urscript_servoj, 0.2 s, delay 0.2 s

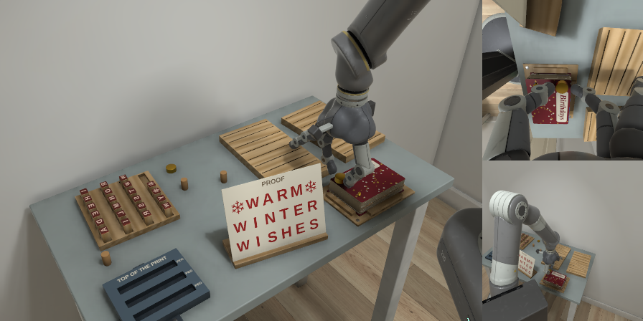R joints 40 15 -17 131 -2 40 -20, 279 -328 70, 0 0 -100, 58 -81 0, 30, tips 0 -27 176, 30 125 157, 0 26 178, -30 125 157. Torso joints 698. Base. Camera 445 464 692, 5 -80 -60, -100 -4 -2
servoj([0.7056, 0.2702, -0.3017, 2.2778, -0.0385, 0.7041, -0.3444])
rq_move(206)
set_thumb([0.000, -0.027, 0.176])
set_index([0.030, 0.125, 0.157])
set_middle([0.000, 0.026, 0.178])
set_ring([-0.030, 0.125, 0.157])
set_torso([0.698])
set_base([0.000, 0.000, 0.0000])

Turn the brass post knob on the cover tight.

servoj([0.8518, 0.2628, -0.1443, 2.2768, -0.1084, 0.7013, -1.0877])
rq_move(205)
set_middle([0.000, 0.025, 0.178])
set_base([0.000, 0.000, 0.0001])
